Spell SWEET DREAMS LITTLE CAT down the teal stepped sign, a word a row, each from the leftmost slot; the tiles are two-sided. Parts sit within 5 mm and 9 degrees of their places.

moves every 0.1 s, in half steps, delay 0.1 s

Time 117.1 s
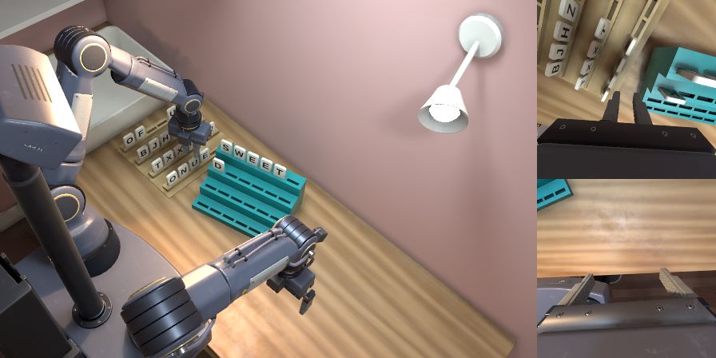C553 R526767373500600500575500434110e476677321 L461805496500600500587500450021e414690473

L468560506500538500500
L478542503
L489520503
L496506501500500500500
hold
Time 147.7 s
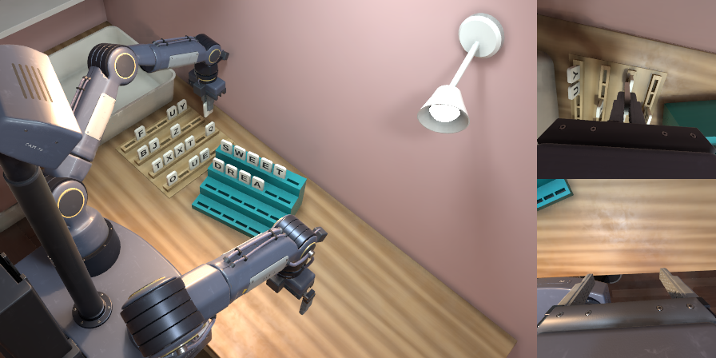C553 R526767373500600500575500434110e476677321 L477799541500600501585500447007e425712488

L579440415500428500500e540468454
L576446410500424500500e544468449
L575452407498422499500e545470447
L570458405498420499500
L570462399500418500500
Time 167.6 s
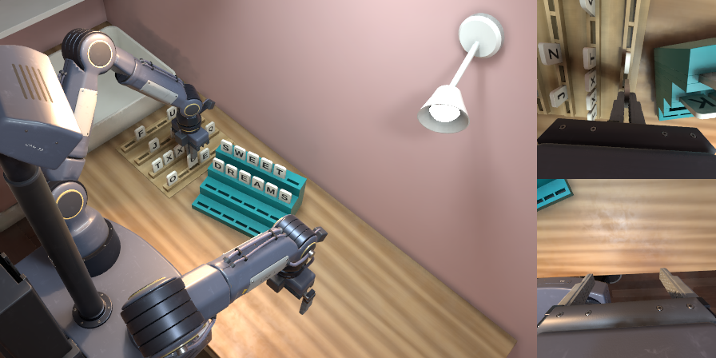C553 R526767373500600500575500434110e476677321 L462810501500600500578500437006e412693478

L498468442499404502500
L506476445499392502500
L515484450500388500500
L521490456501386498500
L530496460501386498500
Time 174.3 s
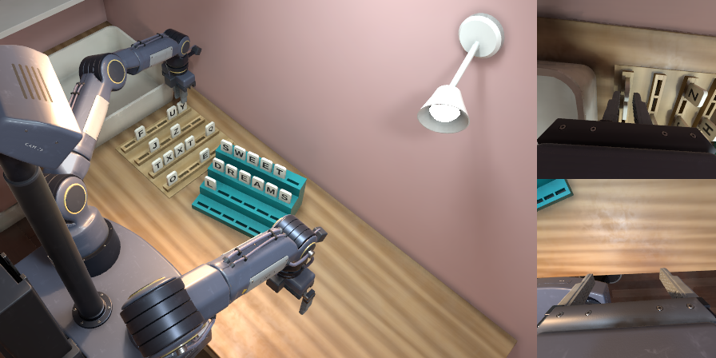C553 R526767373500600500575500434110e476677321 L448816566500600500573500431020e411732501

L501498498
L501498498
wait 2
L499510497
L499522497
L499530497
L500530500
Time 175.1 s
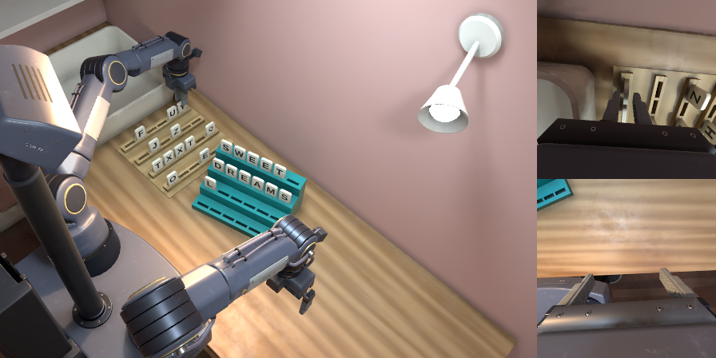C553 R526767373500600500575500434110e476677321 L448820566500600500573500431020e412734502

L500524500
L499516497500500500479
hold
hold
hold
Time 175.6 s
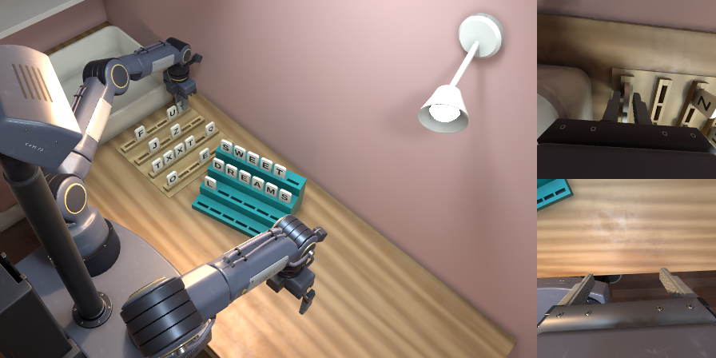C553 R526767373500600500575500434110e476677321 L448824566500600500573500431009e412737502

hold
hold
L500496500
L500482500
L501462498
L502430494
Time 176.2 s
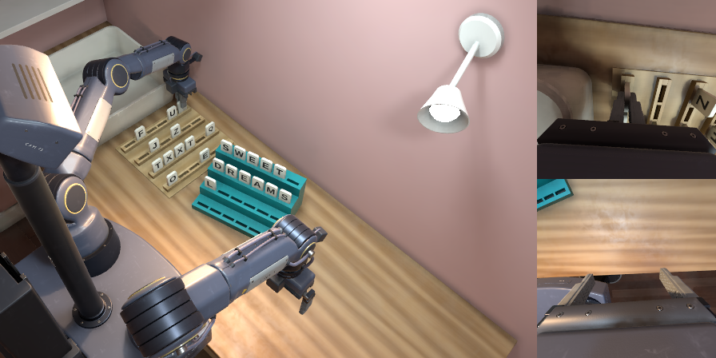C553 R526767373500600500575500434110e476677321 L448821566500600500573500431006e412735502

L503408486
L513402462500496500500
L526414435500490500500
L538424411500472500500
L543434396500454500500e496410450
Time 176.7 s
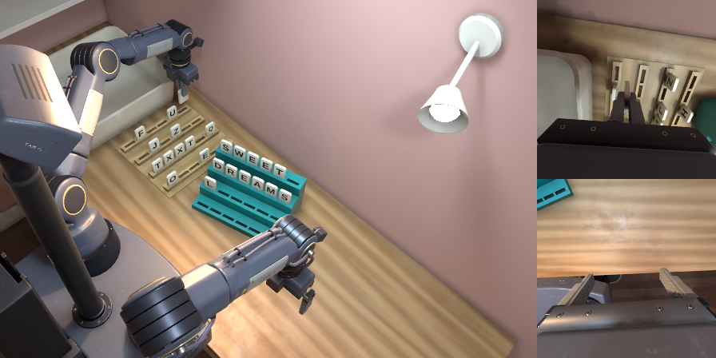C553 R526767373500600500575500434110e476677321 L453799554500600501579500438006e410714494

L544444392497436501500
L544450392498426499500
L544458392498420499500
L545464391500420500500
L547470389500418500500
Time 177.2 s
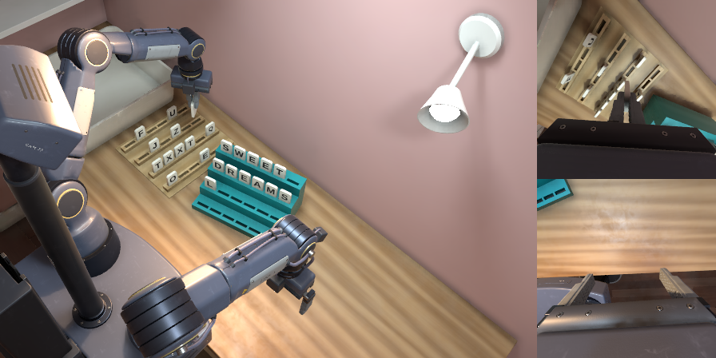C553 R526767373500600500575500434110e476677321 L465787527500600500600500498006e412695479

L545478391498416499500
L545486389498416499500
L545492389500416500500
L545500389500418500500
L546506387500420500500
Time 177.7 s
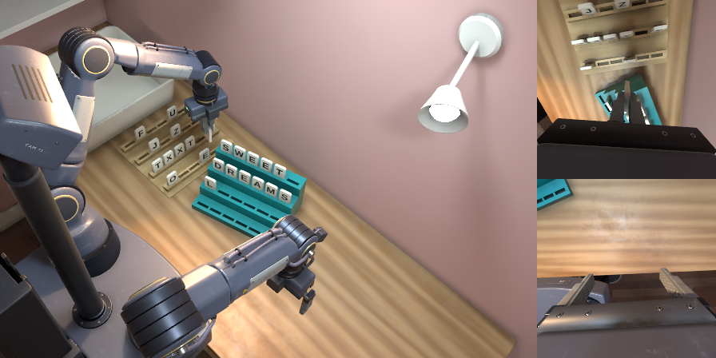C553 R526767373500600500575500434110e476677321 L478784498500600500575500566006e419686465

L546516387498434499500e537490458
L544526392500452500500
L534548417500474500500
L520566446
L508582475498498499500
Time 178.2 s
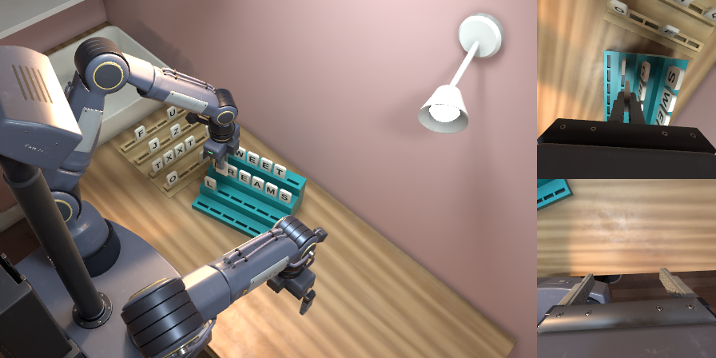C553 R526767372500600500575500434110e476677321 L488794475499600500547500588006e430686456

L501584492
L498568499
L498544499
L498518499
hold
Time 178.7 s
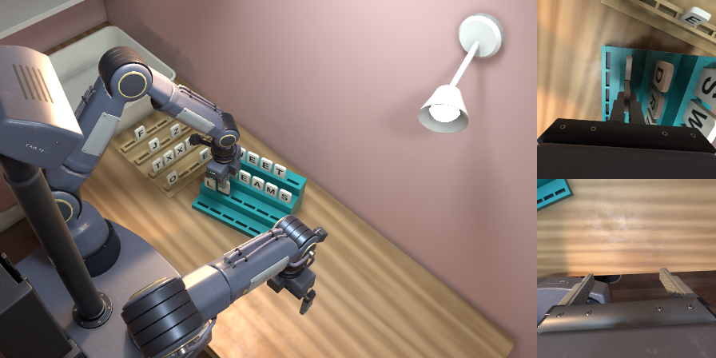C553 R526767373500600500575500434110e476677321 L488809474499600500546501589006e439692459

hold
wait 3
L496498501
hold
hold
L498500499
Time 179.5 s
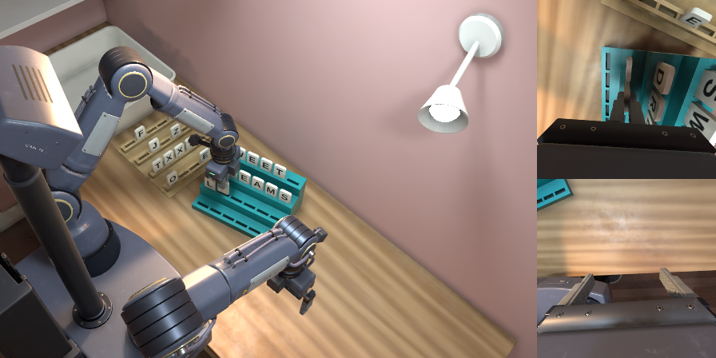C553 R526767373500600500575500434110e476677321 L488809474500600500547500589006e438692459

hold
L498502499
L498504499
L498508499
L498510499
L498512499
L498512499
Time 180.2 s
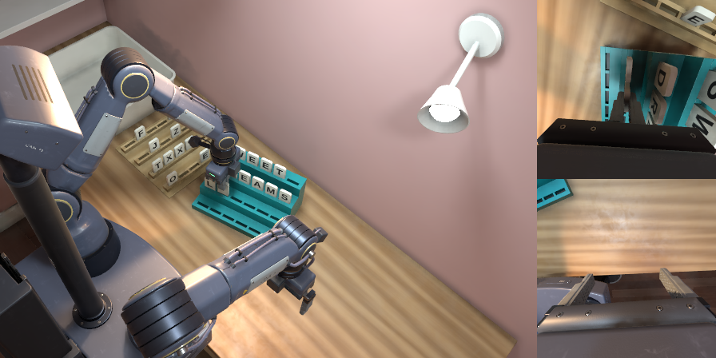C553 R526767373500600500575500434110e476677321 L488811474500600500547500589006e440693459

L498510499
L498510499501500498500
L498508499
L498506499500500500514
hold
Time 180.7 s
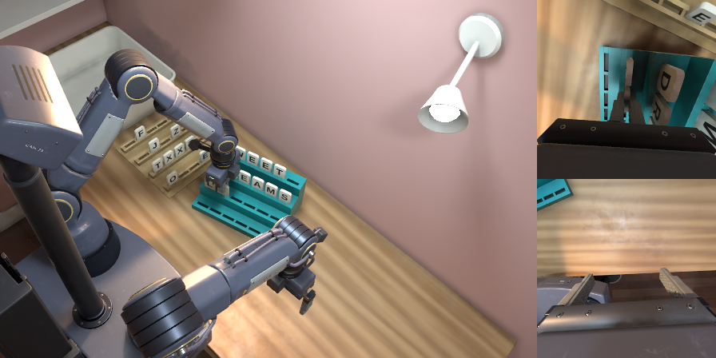C553 R526767373500600500575500434110e476677321 L488814474500600500547500589006e441694459

hold
hold
hold
hold
hold
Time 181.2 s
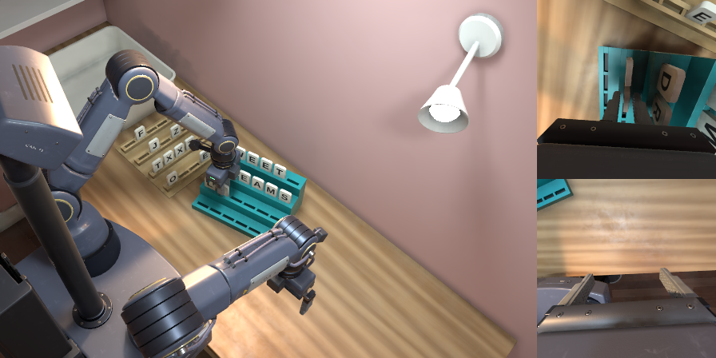C553 R526767373500600500575500434110e476677321 L488814474500600500547500589020e441694459

hold
L496482499
L494464500
L475448506500502500500
L453446516500508500500e437464506
L421460528500532500500e418468523
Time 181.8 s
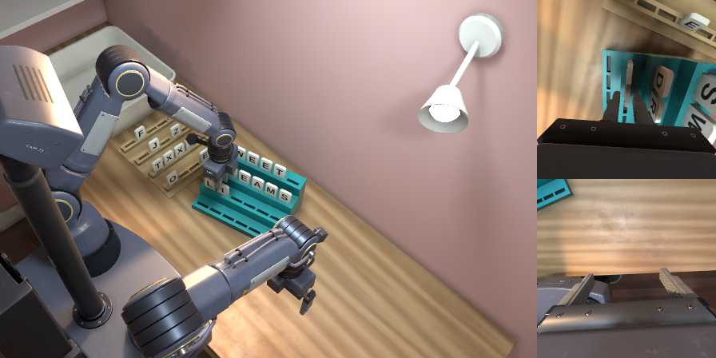C553 R526767372500600500575500434110e476677321 L483805475500600500549500587020e433689459

L398478540500560500500
L393494549500582500500
L398502554500596500500
L406508559500600500500
L409512565500602500500
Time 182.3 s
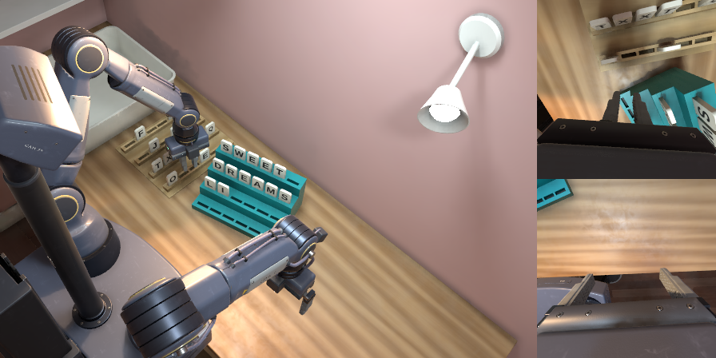C553 R526767373500600500575500434110e476677321 L458804488500600500594500534020e411686468

L415518571500602500500
L420524577501604503500
L429530582502600501500
L434534585500592500500
L437536587500572500500
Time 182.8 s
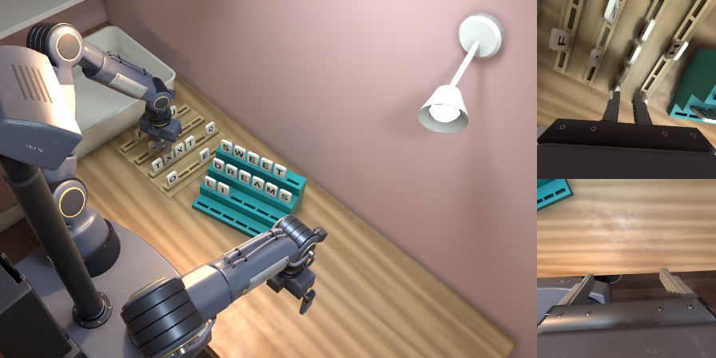C553 R526767373500600500575500434110e476677321 L439810508500600500586500450020e396693479

L448534580500548500500
L465526560502526501500e479536533
L479518539
L490506518
L497502503
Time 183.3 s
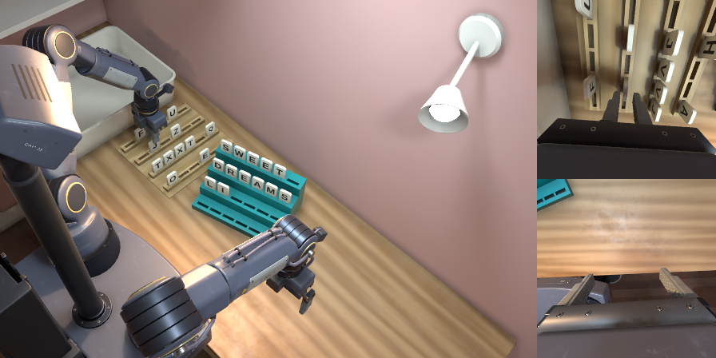C553 R526767373500600500575500434110e476677321 L430817522500600500572500431020e391700486

hold
L501498498
hold
hold
hold
L501498498
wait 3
L498512499
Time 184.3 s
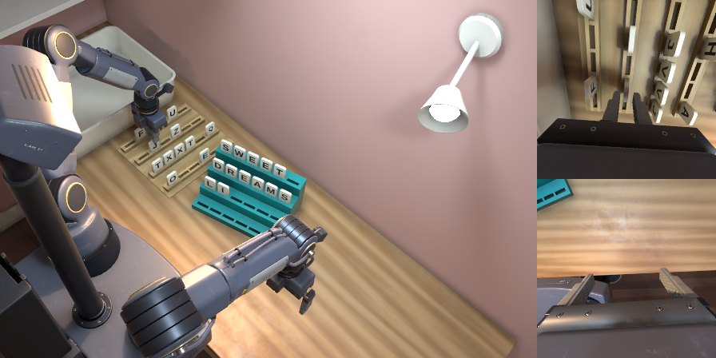C553 R526767373500600500575500434110e476677321 L430816522500600500573500431020e391700486

L498526499
L498536499
L499536497
L499528497
L499518497500500500479
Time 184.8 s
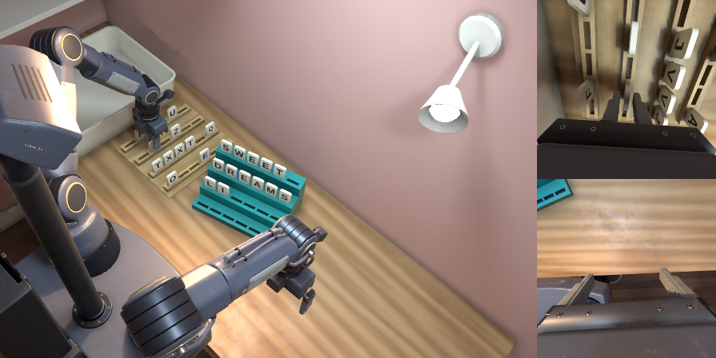C553 R526767373500600500575500434110e476677321 L430824522500600500573500431020e393705490

L500508500
hold
hold
L499496497
L499482497
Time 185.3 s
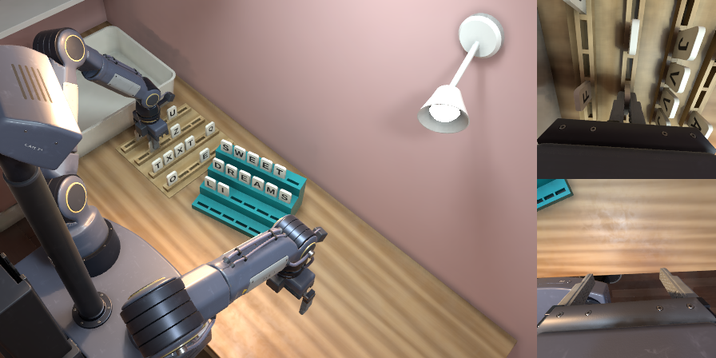C553 R526767373500600500575500434110e476677321 L430826522500600500573500431007e394705490

L499462496
L507438485
L516422470500498500500
L539422441500484500500
L556436415498464499500
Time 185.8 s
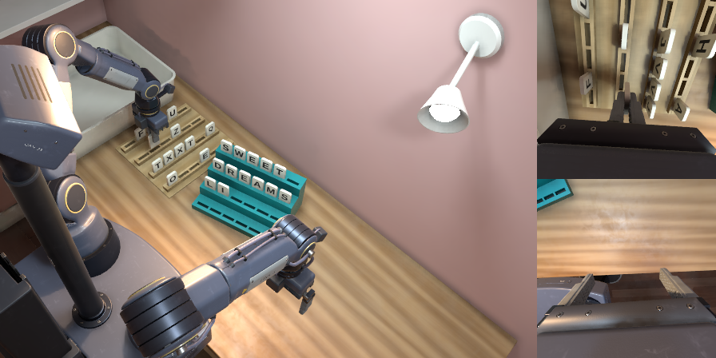C553 R526767373500600500575500434110e476677321 L434811516500600501576500435007e392695482

L568450403498438499500
L573458406500420500500
L578462410500410500500e545470460
L580466417498408499500
L585470421498404499500
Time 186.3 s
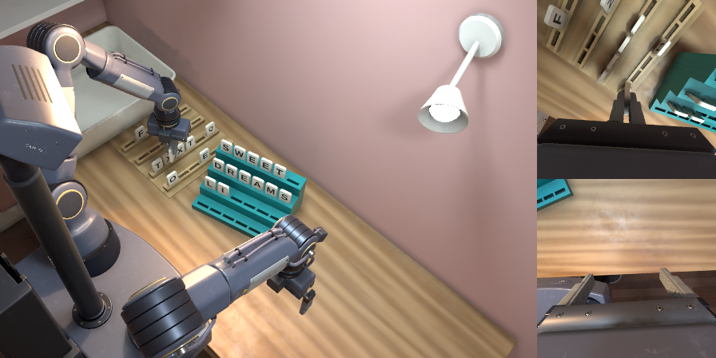C553 R526767373500600500575500434110e476677321 L454800493500600500600500496007e403686470

L592474425500402500500
L597480431500402500500
L599486438501406498500
L606490441501408498500
L611496446501418498500
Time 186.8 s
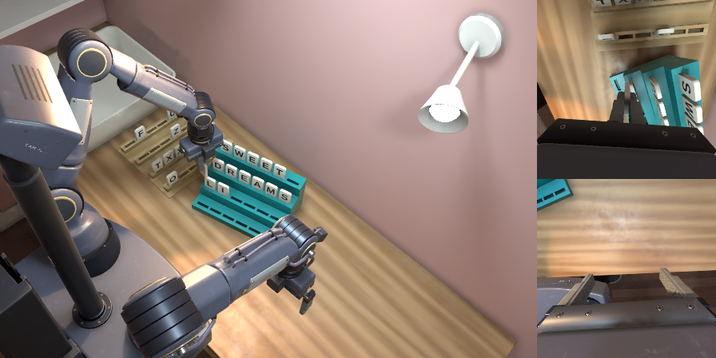C553 R526767373500600500575500434110e476677321 L479795476500600500569500572007e423684460

L603508456500442500500
L587522466500468500500
L553550480e559540501
L524570491
L504564499499500497500
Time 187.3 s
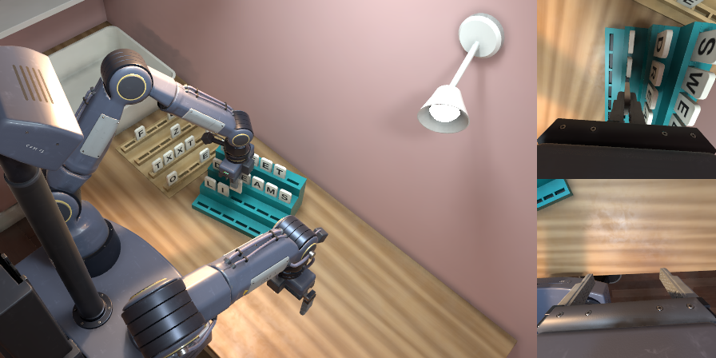C553 R526767372500600500575500434110e476677321 L498804469499600500547500588007e441693457

L500544500
L496520499501500498500
hold
hold
hold
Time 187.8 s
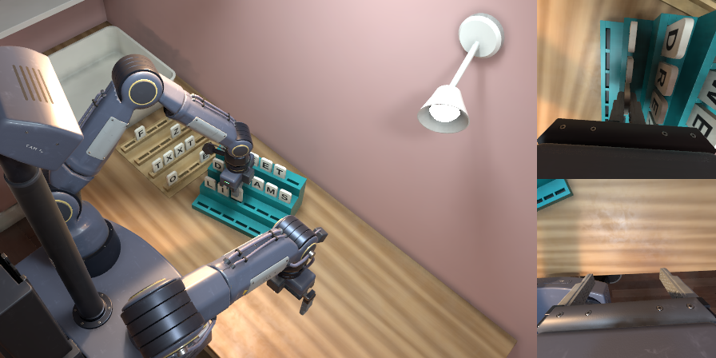C553 R526767373500600500575500434110e476677321 L498810469500600500547500589007e444696458

hold
hold
L497500501
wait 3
L496500499
L496504501
L496508501
L498510499
L498512499
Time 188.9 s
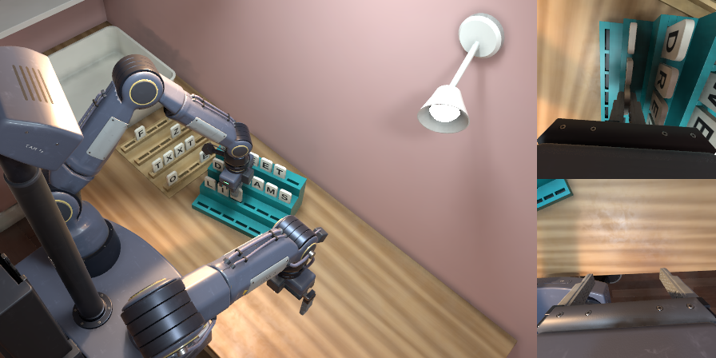C553 R526767373500600500575500434110e476677321 L497812469500600500547500588007e445697458

L498512499
L497510501
L498510499
L498508499
L498506499500500500514
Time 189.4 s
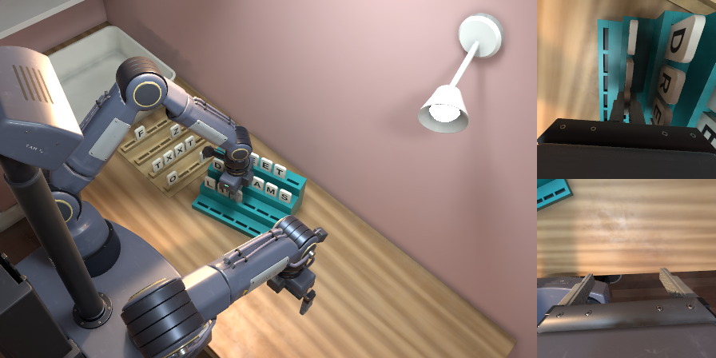C553 R526767373500600500575500434110e476677321 L498815469500600500547500588007e446698458

hold
hold
hold
hold
hold
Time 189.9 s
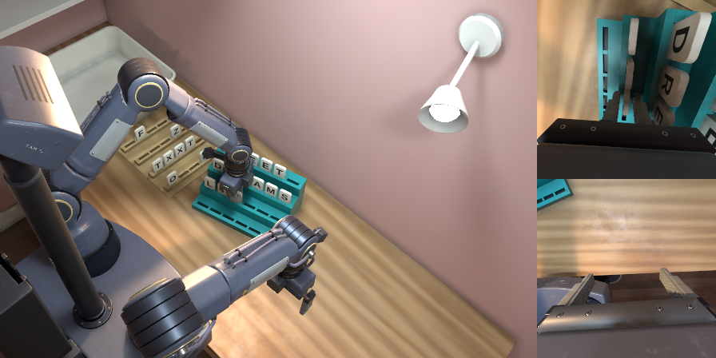C553 R526767373500600500575500434110e476677321 L498816469500600500547500588021e446699459

L496480499
L494458500
L483434507
L466422518500506500500
L440428541500530500500
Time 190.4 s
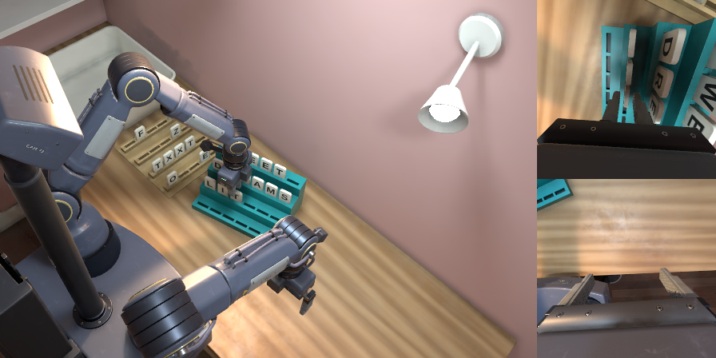C553 R526767372500600500575500434110e476677321 L494804471500600500548500588021e439692457

L415446560500556500500
L408466573500582500500e405482553
L413480577500598500500
L425494580500606500500
L432506585499610502500
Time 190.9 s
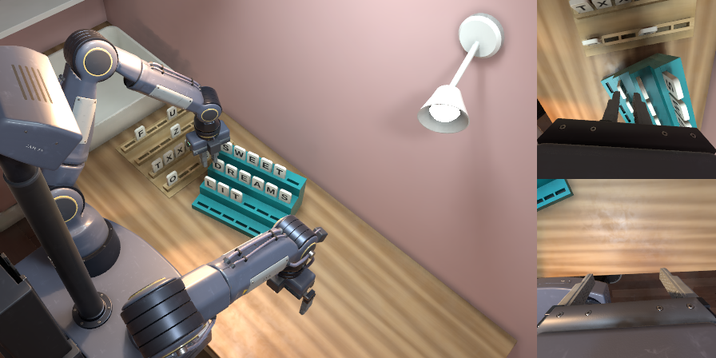C553 R526767373500600500575500434110e476677321 L474796488501600500593499536021e416687469

L441520590499610502500
L448530592500606500500
L455544599501604498500
L461552597500594500500
L469560593502570501500
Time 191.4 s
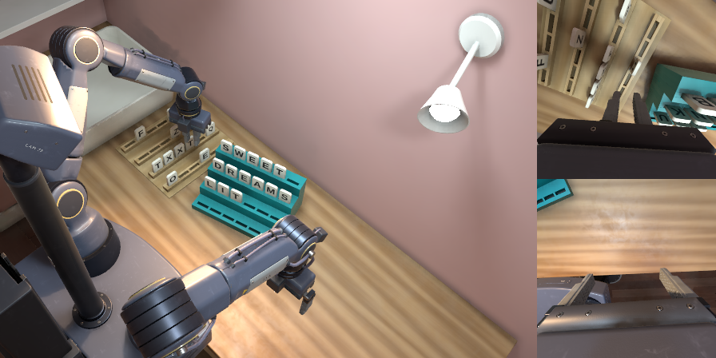C553 R526767373500600500575500434110e476677321 L461805513500600499584500447021e407698483

L480560580502542501500
L487552557503520499500
L494536530
L498518512e500518513
L499504504500500500500
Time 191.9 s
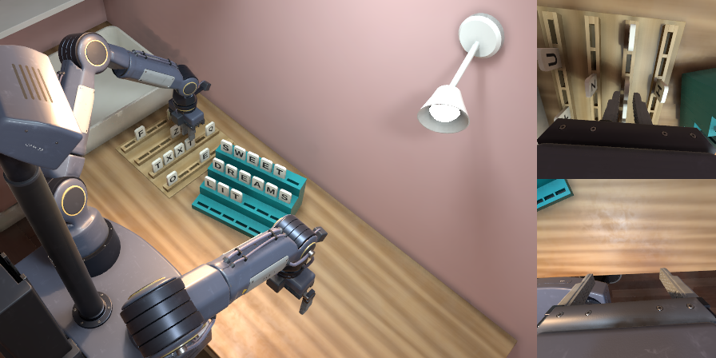C553 R526767373500600500575500434110e476677321 L458817526500600500572500431021e407709492

L500498500
hold
L501500498
L501512498
L501524496
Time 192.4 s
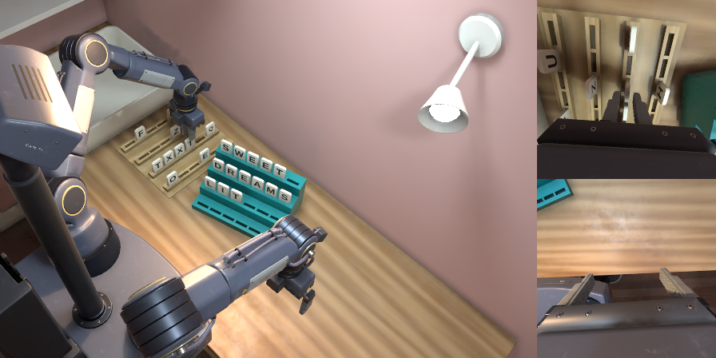C553 R526767373500600500575500434110e476677321 L458818526500600500572500431021e407710492

L501534496
L499534497
L498530499
L498518499500500500479
L500508500
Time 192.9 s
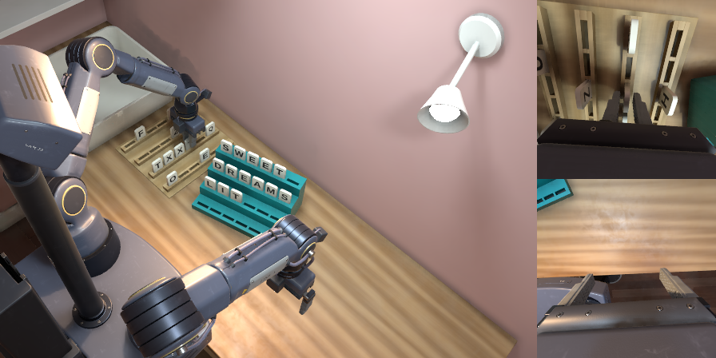C553 R526767373500600500575500434110e476677321 L458825526500600500572500431021e409714494

hold
hold
L499498497
hold
L499496497
L498482499
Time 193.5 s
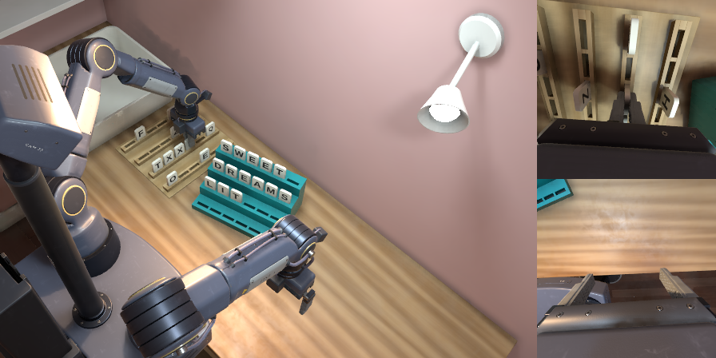C553 R526767373500600500575500434110e476677321 L458826526500600500572500431007e409714494

L499462497
L501428498
L501402492
L508396469500502500500
L516404440500508500500
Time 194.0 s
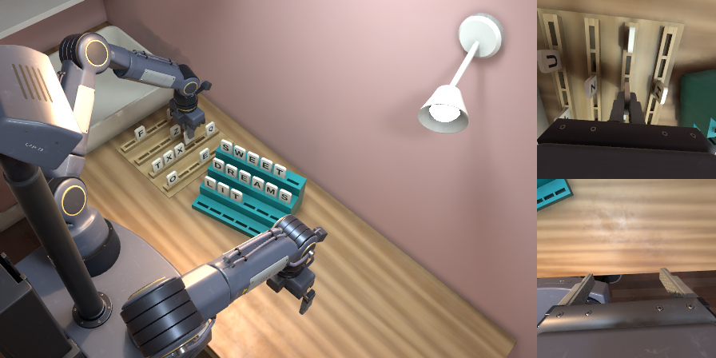C553 R526767373500600500575500434110e476677321 L458810525500600500572500431007e405703488

L528422415500524500500
L539430397500542500500e492458461
L547444389499558502500
L555454392499568502500
L565466393500576500500
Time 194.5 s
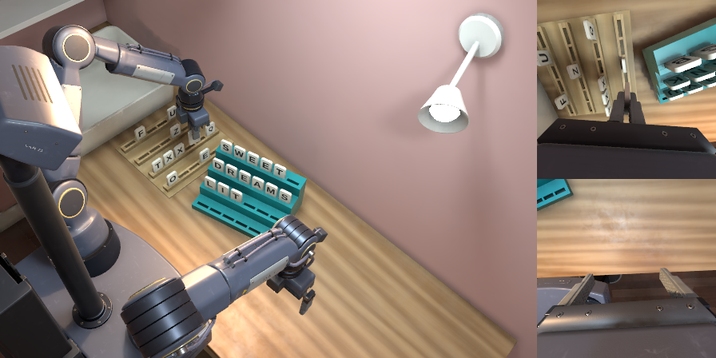C553 R526767373500600500575500434110e476677321 L468792502500600500546500411007e405693479

L573474396500578500500
L578490404498576499500
L588500407498576499500
L594514415500572500500
L597526418500566500500e594548504
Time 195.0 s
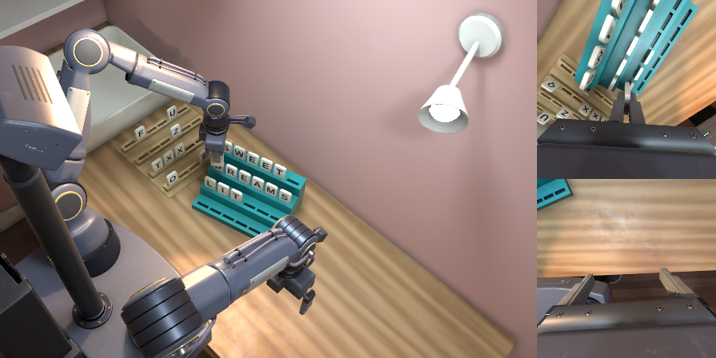C553 R526767373500600500575500434110e476677321 L488789477500600500480500402007e421697478

L589542435500544500500
L575554451501522498500
L547570472501508498500
L519578487
L503564499
